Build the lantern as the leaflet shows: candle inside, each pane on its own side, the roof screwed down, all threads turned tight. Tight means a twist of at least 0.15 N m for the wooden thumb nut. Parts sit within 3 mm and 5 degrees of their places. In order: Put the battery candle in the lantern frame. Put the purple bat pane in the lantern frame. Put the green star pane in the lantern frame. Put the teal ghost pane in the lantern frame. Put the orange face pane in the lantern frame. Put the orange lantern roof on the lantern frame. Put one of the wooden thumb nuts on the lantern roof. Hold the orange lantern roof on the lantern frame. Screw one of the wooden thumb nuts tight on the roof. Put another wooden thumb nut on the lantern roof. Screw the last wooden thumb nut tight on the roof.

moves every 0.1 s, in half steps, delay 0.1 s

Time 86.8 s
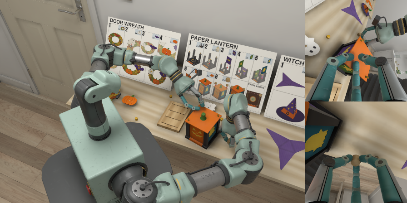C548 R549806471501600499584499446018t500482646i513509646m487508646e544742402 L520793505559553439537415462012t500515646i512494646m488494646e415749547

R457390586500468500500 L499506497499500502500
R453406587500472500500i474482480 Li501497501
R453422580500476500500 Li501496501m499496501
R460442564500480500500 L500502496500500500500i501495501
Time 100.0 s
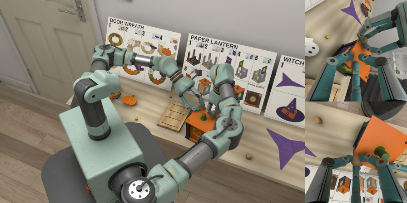C548 R538793492500600500436500577018t500483645i515509645m486508644e532733422 L520793505560552439536415463014t500515647i513492646m487492646e416749547

R499496497499652497500
R497496497501644498500
R497496497500606500500
R497498497500562500500 Li504491503
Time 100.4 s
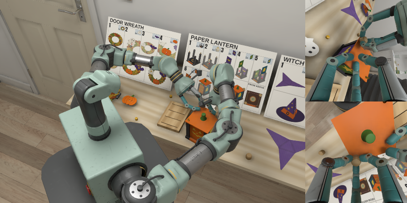C548 R538793492500600500520500598018t500482645i515508645m486508644e532737422 L520793505560552439536415463014t500515647i513493646m487493646e416749547

Rt500523486i471481476m527485480 Lm497491503
Rt500517491i477485483m520489487
Rt500519490i476484482m522488486
Rt500522488i473482479m525487483
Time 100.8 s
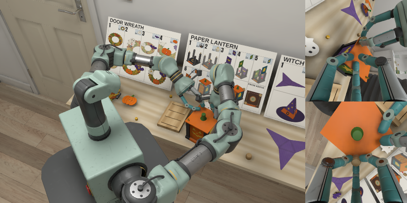C548 R538793492500600499538500593018t500482645i515508645m486508644e531738422 L520793505560552439537415463013t500515647i513493647m487493647e416749547

R497496497t500518491i477485484m521489487
Rt500506497i492495496m508496496
R497492497t500499500i501500500m499500500
Rt500498500i502501500m498501500
R499490497500492500500t500497500i502501500m498501500
R499492497502454501500t500496500i503501500m498501500
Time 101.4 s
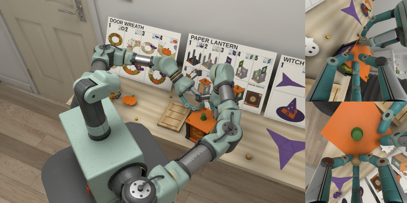C548 R538793492500600499538501593023t500480645i517510646m484509645e532737422 L520793505560552439537415463013t500515647i513493647m487493647e416749547

R499494497502410501500m498501499e500492506
R499496497500374500500t500499500
R499498497500358500500i502501500m498501500 Li503492503
R499498497500352500500t500499500i502502500m497502501
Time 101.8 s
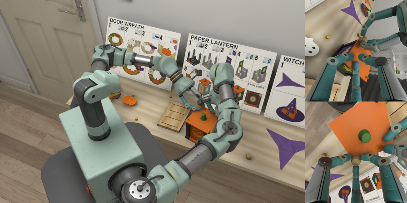C548 R538792492500600500502500600029t500476645i520511646m481510645e532736422 L520793505560552439536415463013t500515647i513493647m487493647e416749547

R499498497499350502500t500498501i503502501 Lm497492502
R500498496499350502500t500497501m497502501
R500496496499348502500
R498498495499348502500i501501500m498501501
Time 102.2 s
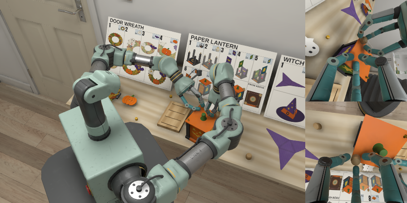C548 R538792492500600499430500571035t500475646i522513646m478512646e532732422 L520793505560552439536415463013t500515647i512493647m487493647e416749547

R500496496502348501500t500499500 Li503491502
R499498497501348503500
R500496496502350501500
R500498496500350500500e497490503
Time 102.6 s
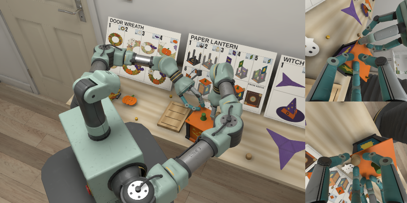C548 R538792492500600499401500486038t500473646i523513646m477513646e533728422 L520793505560552439536415463013t500515647i512493647m487493647e416749547

R500498496500348500500
R500498496499348502500
R501498498499348502500
R499498497499348502500
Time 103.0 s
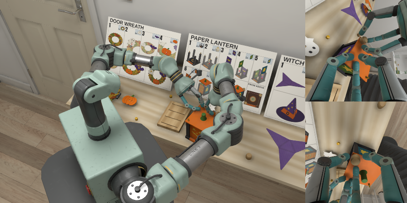C548 R538792492500600499434499425038t500473646i523513646m477513646e533726422 L520793505560552439536415463013t500515647i512493647m487493647e416749547

R499498497502348501500
R499496497502348501500 Li503492501m498492501
R502496496502350501500
R502498496499350502500
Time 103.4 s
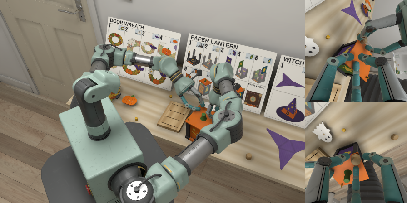C548 R538792492500600499520499402038t500473646i523513646m477513646e532723422 L520793505560552439536415463013t500515647i513493646m487493646e416749547

R501498498499350502500
R501498498500348500500
R498498499500348500500
R499498497502348501500e498500506 Lm498492502
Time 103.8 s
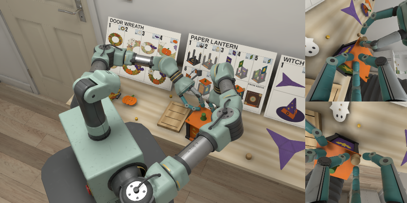C548 R539792492500600499579499439038t500473646i523513646m477513646e532721423 L520793505560552439536415463013t500515647i513493646m487493646e416749547

R499498497499356502500 Li503492503
R499496497499394502500 Lm498491503
R499496497500438500500
Lm499491503
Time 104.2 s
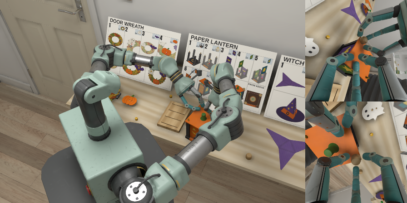C548 R538792492500600499599500511038t500473646i523513646m477513646e532721423 L520793505560552439536415463013t500515647i513493646m487493646e416749547

R499498497
hold
hold
R499502497t500503500i497498500m503498500 Li502492502
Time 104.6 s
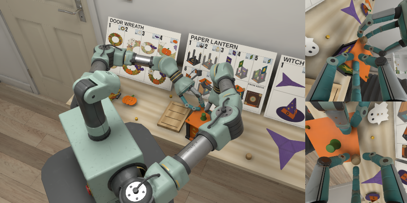C548 R538792492501600500597500523038t500473646i523513646m477513646e532720423 L520793505560552439537415463013t500515647i513493647m488493647e416749547

Rt500504500i496498500m504498500 Lm498491502
R499502497t500504500i496498500m504498500
Rt500504500i496498500m504498500
Rt500504500i496498500m504498500 Li501492502
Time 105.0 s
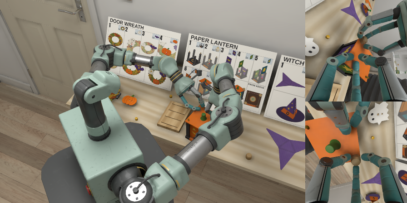C548 R538792492500600500597500522028t500478646i519511647m481511647e532721423 L520793505560552439537415463013t500515647i513493647m488493647e416749547

Rt500504500i496498500m504498500 Lm498491501
Rt500503499i496497498m504498498
R499498497500508500500t500512494i485491491m515492491 Lm498491501
R500500496500546500500t500520489i475486483m525486483
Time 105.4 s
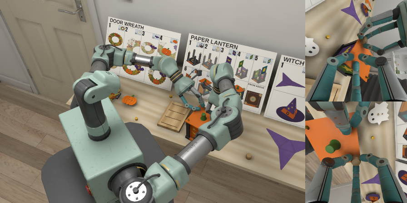C548 R538793492500600499598500522021t500481646i516509646m485509646e532721423 L520793505560552439537415463013t500515647i513493647m487493646e416749547

R500498496500590500500t500522488i473484481m526484481
R500498496501624498500t500524485i470483477m529482477
R500498496501642498500t500525485i469483476m530481476
R500498496501648498500 Li502491502
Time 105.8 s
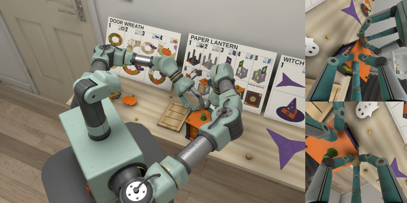C548 R538793492500600499595500468018t500482645i515507645m486509645e532722423 L520793505560552439537415463013t500515647i513493647m487493646e416749547

R500498496501652498500t500525484i468484475m530480475
R500498496500652500500e499520502
R500498496500652500500
R500496496500652500500 Lm499492502
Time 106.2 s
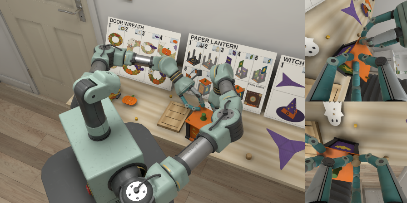C548 R538793492500600500550500414018t500482645i515507645m486509645e532723422 L520793505560552439536415463013t500515647i513493647m487493646e416749547

R498496495498652499500
R497496497499652497500
R497496497499652497500
R497496497501652498500e497522503 Le505504498
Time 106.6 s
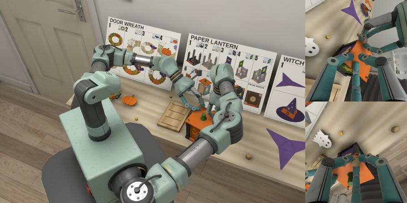C548 R538793492500600499471499404018t500482645i515508645m486509645e533725422 L520793505560552439536415463013t500515647i513493647m487493646e416750547

R497496497500652500500
R497496497500652500500 Li501491501m499492502
R499498497500652500500
R498496499501652498500t500525485i468485476m530479475
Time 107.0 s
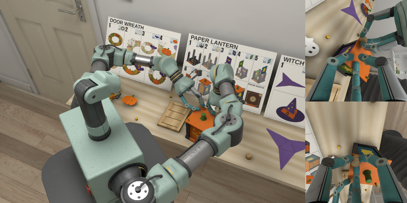C548 R538793492500600499410499456018t500483644i515508645m486509645e533728422 L520793505560552439537415463013t500515647i513493647m487493646e416750547

R499496497501652498500
R499496497501652498500
R499498497500652500500 Lm499492503
R498498499500652500500e491526505
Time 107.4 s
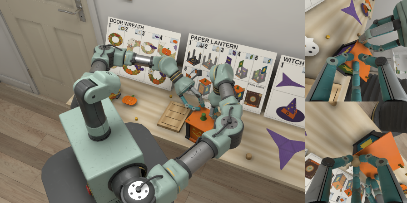C548 R538793492500600500411500545018t500483645i514508645m485509645e533731421 L520793505560552439537415463013t500515647i513493646m488493647e416750547

R501496498500652500500
R501496498500650500500
R501498498500650500500
R501498498501652498500 Li501492502m498491501
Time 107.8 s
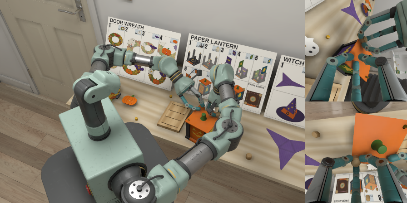C548 R538793492500600500472500596018t500483645i514508645m485509645e532735422 L520793505560552439537415463013t500515647i513492646m488493647e416749547

R501498498501644498500
R501496498501606498500
R499496497500562500500 Li501492502
hold
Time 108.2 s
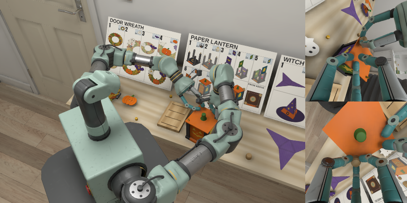C548 R538793492500600500531500595018t500482645i514508645m485509645e532738422 L520793505560552439537415463013t500515647i513493646m487493647e416749547

hold
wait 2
Rt500519489i475488483m524483482
R500492496t500507497i491496495m509494495
Rt500499500i501500500m499500500
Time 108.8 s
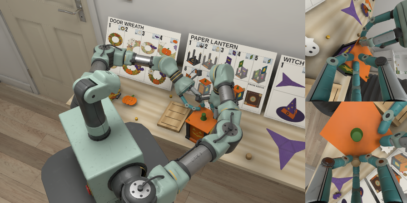C548 R538793492500600500538500593019t500482645i514508645m485509645e532738422 L520793505560552439537415463013t500515647i512492646m487493647e416749547

R500490496500492500500t500498500i502501500m499501500
R499490497500454500500t500497500i502501500m498501500
R499492497500410500500t500497500i502501500m497501500
R499496497500376500500t500495500i505503500m494503500 Li501492503
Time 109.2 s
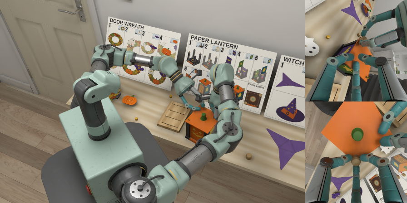C548 R538792492500600500533500595025t500479645i518510645m483511646e532737422 L520793505560552439537415463013t500515647i512493646m487493647e416749547

R499498497500358500500t500496501i505503501e498486506
R497498497499352502500t500497501m496502501
R497498497499350502500t500498501 Li502492502m499492501
R499496497499348502500
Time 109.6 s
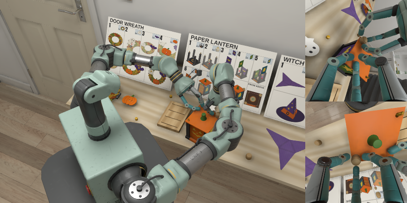C548 R538792492500600500454500589036t500474646i522513646m477513646e532733422 L520793505560552439537415463013t500515647i512493647m487493647e416749547

R499498497500348500500i501501500
R500498496502348501500
R498498495502348501500
R500498496499350502500 Li503492501
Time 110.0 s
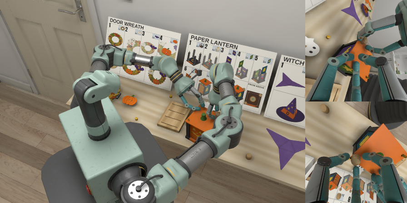C548 R538792492500600500404500527038t500473646i523513646m477514647e533730422 L520793505560552439537415463013t500515647i512493647m487493646e416749547

R500498496499350502500
R500496496499350502500
R500498496500348500500 Lm499492502
R499496497502348501500
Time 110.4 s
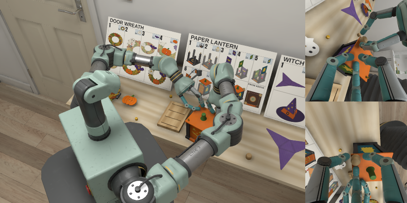C548 R538792492500600499414499449038t500473646i523514646m477514647e533726422 L520793505560552439537415463013t500515647i513493646m488493646e416749547

R500498496502348501500
R500498496499348502500e496496505
R502498496499348502500
R501498498500348500500
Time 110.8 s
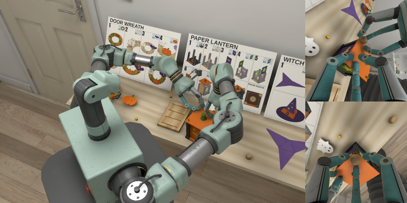C548 R538792492500600499479499402038t500473646i523514646m477514647e533725422 L520793505560552439537415463013t500515647i513493646m488493646e416749547

R501498498500348500500 Li502492502
R499496497502348501500 Lm499492503
R499498497499350502500
R501498498499350502500
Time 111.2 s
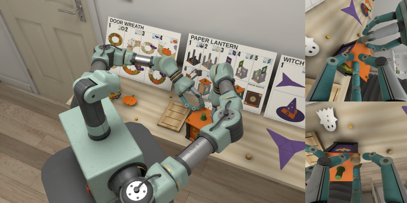C548 R538792492501600499549499413038t500473646i523514646m477514647e532723422 L520793505560552439537415463013t500515647i513493646m488493646e416749547

R501498498499350502500 Lm498492502
R501498498499348502500 Li502492502
R499498497501356503500
R499498497502394501500
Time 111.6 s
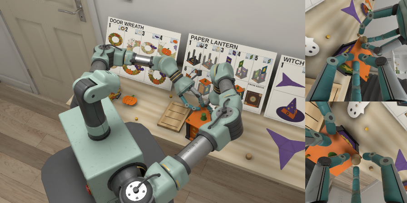C548 R538792492500600499599500486038t500473646i523514646m477514647e532721423 L520793505560552439537415463013t500515647i513493646m488493647e416749547

R499496497502438501500
hold
Lm497492502
R499498497
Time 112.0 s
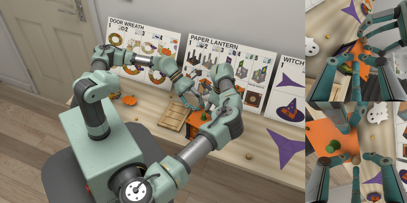C548 R538792492500600500598500521038t500473646i523514646m477514647e532720423 L520793505560552439537415463013t500515647i513493646m488493647e416749547

hold
Rt500503500i497498500m504498500
R499502497t500511500i490494500m510494500 Li502492503
R499504497t500511500m510494500
Rt500504499i495497498m506497498
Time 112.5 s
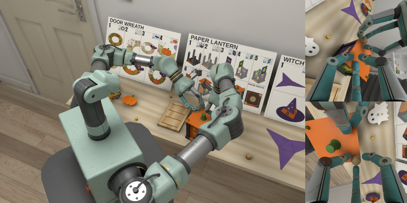C548 R538792492500600500597500522025t500480647i518510647m482510647e532720423 L520793505560552439537415463013t500515647i512493647m488493647e416749547

Rt500512493i484491490m516491490 Li502492502
Rt500522486i472484480m528484479
Rt500527483i467481474m533481473
Rm532482474 Lm497491501
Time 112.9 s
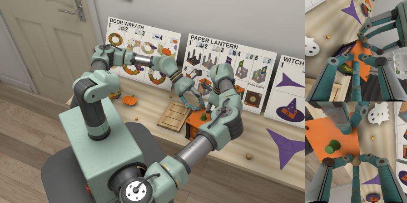C548 R538793492500600500597500522018t500483645i515509645m486508645e532721423 L520793505560552439537415463013t500515647i512493647m487493647e416749547

R500496496500506500500i469481475
R500496496500542500500
R500496496498586499500 Li503492502
R500498496498620499500 Lm498492502
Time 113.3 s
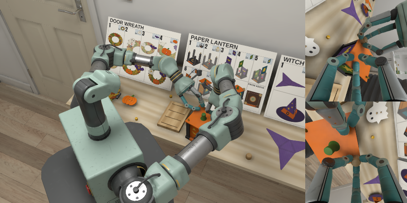C548 R538793492500600500600500505018t500483645i515509645m487509645e532721423 L520793505560552439537415463013t500515647i512493647m487493646e416749547

R500498496499638497500e497518501
R500498496501642498500m530481475
R500500496501644498500 Li504491502m498492503
R500500496500646500500
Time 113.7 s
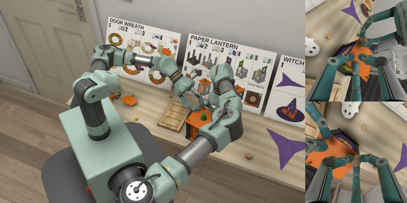C548 R538793492500600499583499444018t500483645i515508645m487509645e532722422 L520793505560552439537415463013t500515647i512493647m487493646e416749547

R500500496500646500500
R498500495500646500500 Lm498492503
R497500497498646499500
R499500497498646499500
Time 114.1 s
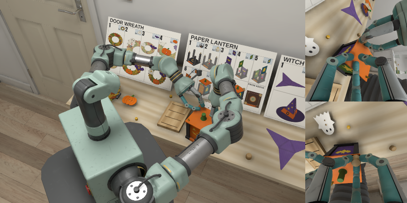C548 R538793492500600500519500402018t500483645i515508645m487509645e533724422 L520793505560552439537415463013t500515647i513493646m488493647e416749547

R499500497498646499500m529480475
R497500497501646498500
R497500497501646498500e498524504 Lm497491502
R497500497501646498500 Le504500500
